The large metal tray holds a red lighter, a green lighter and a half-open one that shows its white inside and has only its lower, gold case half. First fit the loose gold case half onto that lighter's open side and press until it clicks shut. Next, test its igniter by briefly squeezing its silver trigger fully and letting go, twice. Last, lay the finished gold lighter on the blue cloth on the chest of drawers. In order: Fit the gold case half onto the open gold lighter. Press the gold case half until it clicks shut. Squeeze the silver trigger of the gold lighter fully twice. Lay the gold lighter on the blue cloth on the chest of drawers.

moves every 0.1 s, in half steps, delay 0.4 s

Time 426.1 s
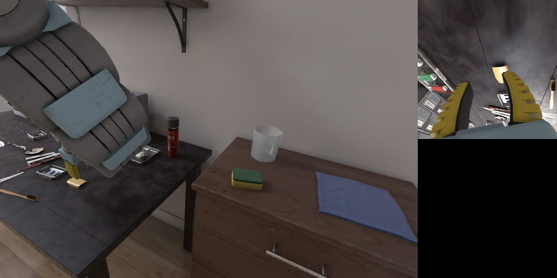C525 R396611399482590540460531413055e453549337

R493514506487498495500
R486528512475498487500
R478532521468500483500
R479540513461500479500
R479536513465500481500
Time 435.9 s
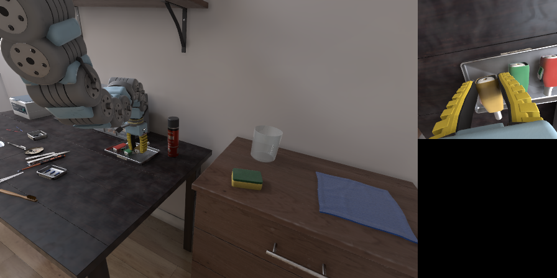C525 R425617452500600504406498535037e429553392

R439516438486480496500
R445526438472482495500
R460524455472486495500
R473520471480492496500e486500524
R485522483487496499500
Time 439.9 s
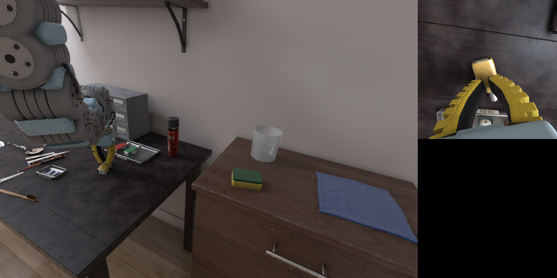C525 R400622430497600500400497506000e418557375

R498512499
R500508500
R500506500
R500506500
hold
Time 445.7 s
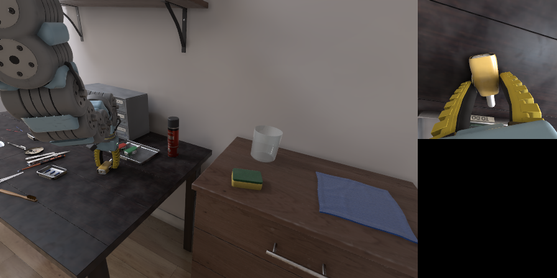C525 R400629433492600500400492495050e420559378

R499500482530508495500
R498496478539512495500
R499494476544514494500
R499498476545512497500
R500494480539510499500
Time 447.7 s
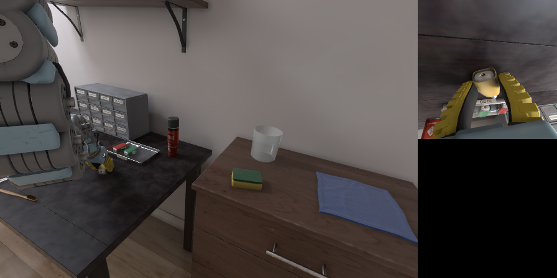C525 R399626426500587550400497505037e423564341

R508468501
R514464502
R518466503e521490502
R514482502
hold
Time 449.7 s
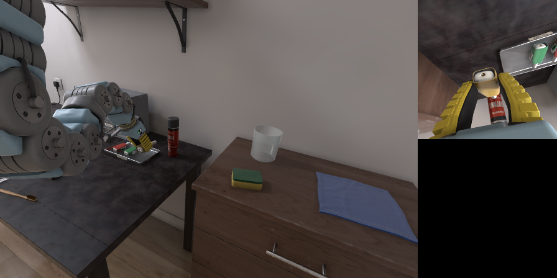C525 R443599429523588542413499550037e430556345

R598464478500532496500
R597464475500532496500
R598466473501532498500
R597470469502530496500
R598472467500526496500
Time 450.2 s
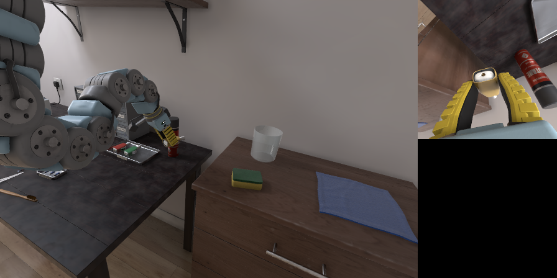C525 R470588425535588533433500574037e434552351

R599474465500524496500
R598478463502522496500
R596484457502518496500
R597484458502516494500
R598488456502514494500
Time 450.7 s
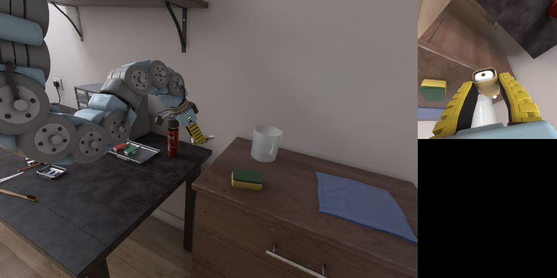C525 R497580416544587522455500589037e442550357

R595492453502512496500
R593494452501510498500
R593494452502508496500
R594498450502508496500
R591502449501506498500
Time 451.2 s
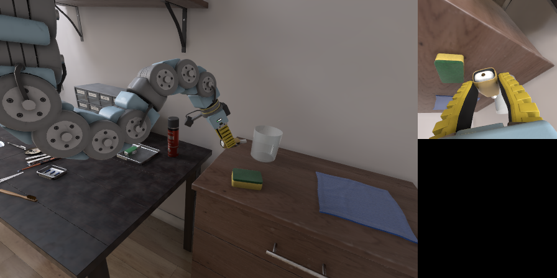C525 R523577404550585516469500595037e454548358

R592498450499504497500
R593502448499504497500
R591504447501504498500
R593500448502504496500
R591500447501504498500
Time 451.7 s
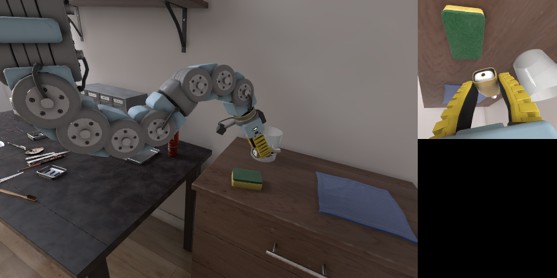C525 R549576391552585513476500597037e470546356

R591500447501504498500
R591498449500504496500
R583500450499504497500
R566500460501504498500
R548496472
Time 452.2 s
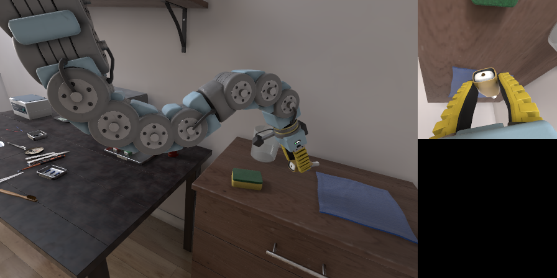C525 R575578377552585511479500598037e489542350

R524502484
hold
hold
hold
R528506505
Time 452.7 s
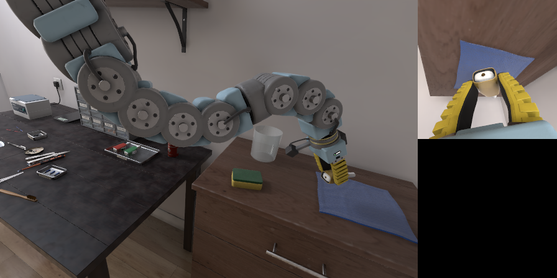C525 R593578366553584510482500598037e504537346

R553514509501500503500
R561518510502502505500
R551530508502502505500
R548532509501500503500
R538532507501500503500
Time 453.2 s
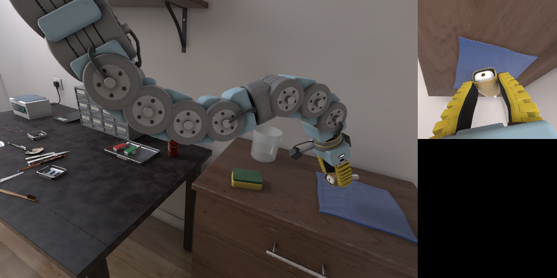C525 R597580366553584510482499598037e506536346

R527526507501500503500
R512514503
hold
hold
hold
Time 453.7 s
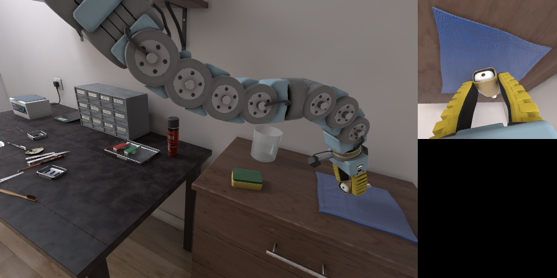C525 R611588369549586511483497598037e522527351

hold
R500518500
R500532500
R500532500
R500522500
R500516500
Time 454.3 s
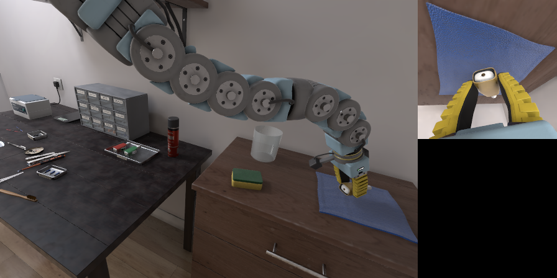C525 R612589369549587511483497598037e524526352

R500514500
hold
R500500500
hold
hold
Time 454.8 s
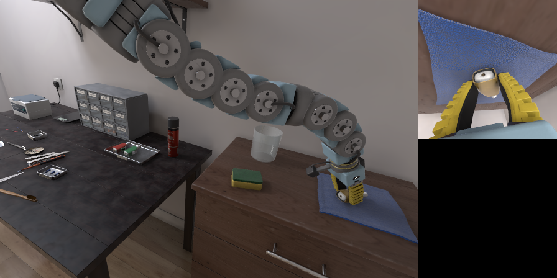C525 R612597369549587511483497598037e525526353

R500502500500500500529
hold
hold
R501498498
R496488498
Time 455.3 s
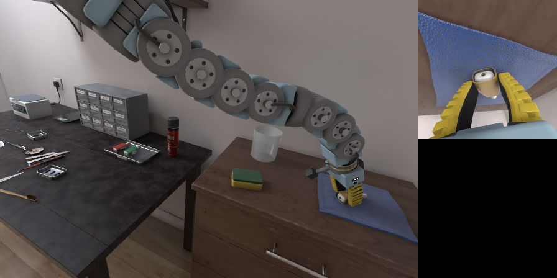C525 R612598369549586511483497598037e525527353

R488468497499500497500
R476456496
R462456493499500497500
R458454491500500496500e451520471
R448458489499500497500e450514464
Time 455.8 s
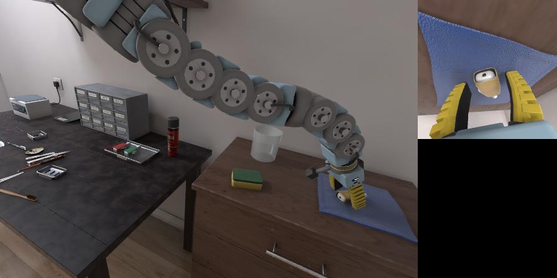C525 R611597369549586511483497598063e525527353

R444454490497500497500e451512462
R449464492499500497500
R462478497
R482486497
hold
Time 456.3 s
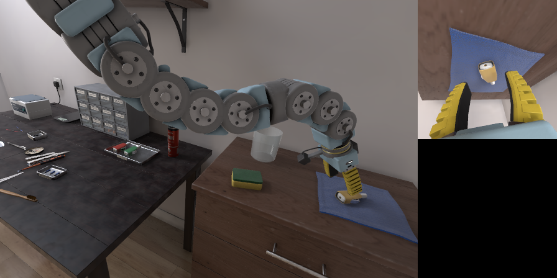C525 R601583367552585510483499599063e511533346

hold
hold
hold
hold
hold
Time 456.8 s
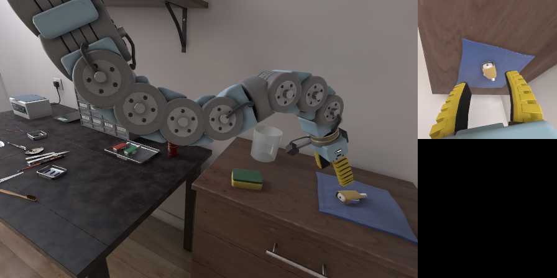C525 R592576365554584510483500599063e505535341

hold
hold
hold
hold
hold
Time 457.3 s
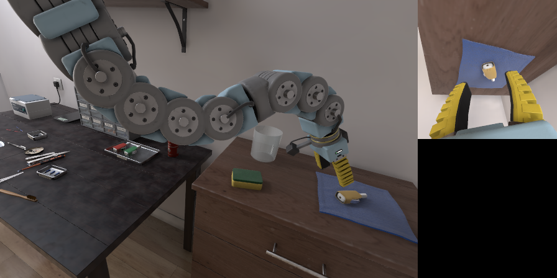C525 R592577365553584510483500599063e505535341

hold
hold
hold
hold
hold
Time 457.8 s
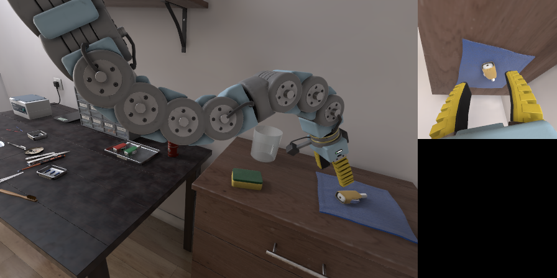C525 R592576365553584510483500599063e505535341

done
